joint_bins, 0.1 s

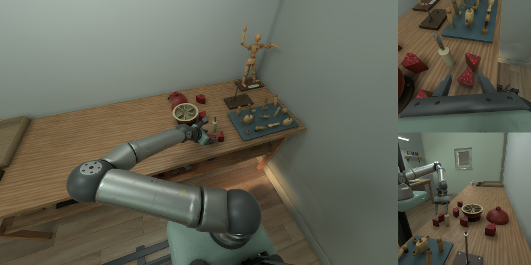R joints -68 75 -70 132 68 20 30, 449 -94 63, 22 -70 -68, -95 -30 0, 62. Torso joints 483. Camera 3 126 736, 57 -20 -79, -33 -94 0

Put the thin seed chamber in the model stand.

129 128 130 128 129 126 127 144 128
